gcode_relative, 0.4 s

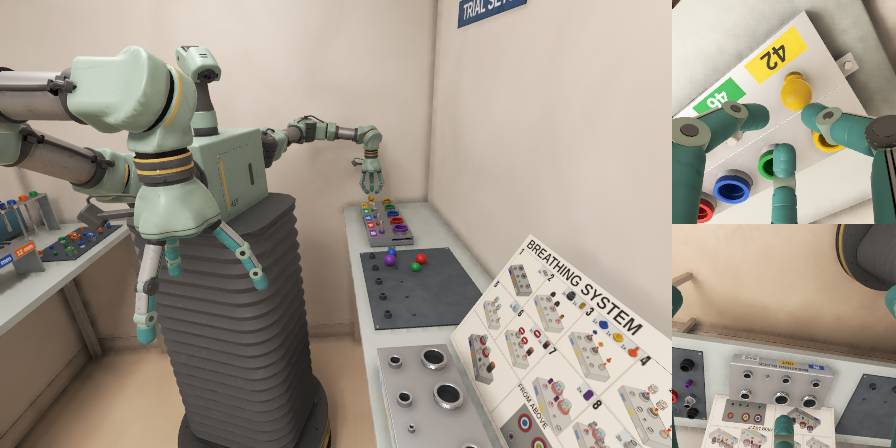R 329 -461 337, 0 0 -100, 0 100 0, 142, tips 0 -82 147, 71 41 147, -71 41 147. L 295 699 107, 0 0 -100, -23 97 0, 28, tips 0 23 146, 18 -10 146, -19 -11 146. Base. Camera 635 -763 583, -31 87 -39, 95 31 -5

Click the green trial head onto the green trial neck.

T1 G91 G1 X-0.1 Y-0.9 Z-0.3
T2 G91 G1 X41.5 Y-81.0 Z0.2 A-0.4 B-0.3 C2.9 S42.2
